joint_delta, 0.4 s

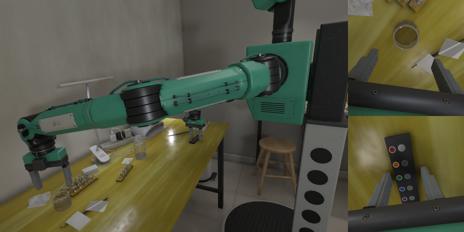R joints 59 20 -83 104 61 -92 -13, 478 -7 765, -1 0 -100, 100 7 -1, 48. L joints 83 63 -94 46 95 -81 -67, 607 734 862, -1 0 -100, -76 -65 1, 88. Torso joints 602. Base. Camera -62 921 1234, 57 -77 -29, -81 -58 -7

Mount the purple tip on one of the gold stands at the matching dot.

R507501507509510489505500 B500500500
